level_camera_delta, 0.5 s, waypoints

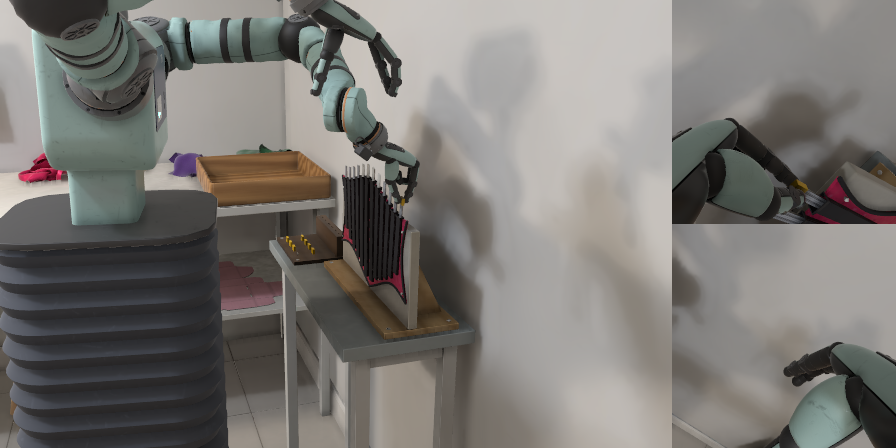R 23 98 927, 0 100 0, 99 0 14, 81, tips 13 -10 103, 18 89 104, 3 90 105. L 120 327 1226, 5 99 14, -94 9 -33, 0, tips 11 -33 105, 13 -46 106, 6 -37 54. Base. Camera 581, 0 29 96, 100 0 0

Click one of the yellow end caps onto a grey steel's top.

R500500500500500500500t500500500 L500508501500500500501t500501500i500499500m500500500 B500500500
